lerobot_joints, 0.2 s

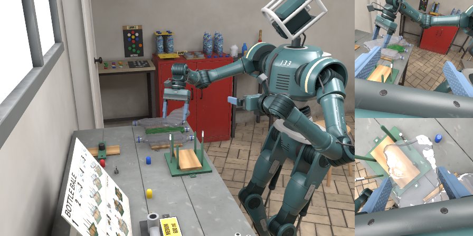R joints 67 27 -52 88 -113 89 -1, 567 -91 189, 26 32 -91, 77 -64 -1, 81. L joints 30 46 2 104 -51 88 -51, 407 216 343, -1 -99 -16, -100 2 -4, 110. Torso joints 441. Base. Camera 1054 1232 728, -33 -87 -36, -93 36 -2
{"right_j1.pos": 66.6, "right_j2.pos": 26.8, "right_j3.pos": -52.4, "right_j4.pos": 87.6, "right_j5.pos": -113.0, "right_j6.pos": 89.2, "right_j7.pos": -1.4, "right_grip.pos": 74, "left_j1.pos": 30.0, "left_j2.pos": 45.8, "left_j3.pos": 2.1, "left_j4.pos": 104.0, "left_j5.pos": -51.3, "left_j6.pos": 88.0, "left_j7.pos": -50.5, "left_grip.pos": 100, "t1.pos": 441.4, "forward.pos": 0.0, "left.pos": 0.0, "turn_left.pos": 0.0}

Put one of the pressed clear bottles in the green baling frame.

{"right_j1.pos": 67.9, "right_j2.pos": 23.0, "right_j3.pos": -53.6, "right_j4.pos": 84.5, "right_j5.pos": -110.5, "right_j6.pos": 88.7, "right_j7.pos": -8.9, "right_grip.pos": 73, "left_j1.pos": 30.0, "left_j2.pos": 45.8, "left_j3.pos": 2.1, "left_j4.pos": 104.0, "left_j5.pos": -51.3, "left_j6.pos": 88.0, "left_j7.pos": -50.5, "left_grip.pos": 100, "t1.pos": 441.4, "forward.pos": -0.1, "left.pos": -0.1, "turn_left.pos": 0.0}
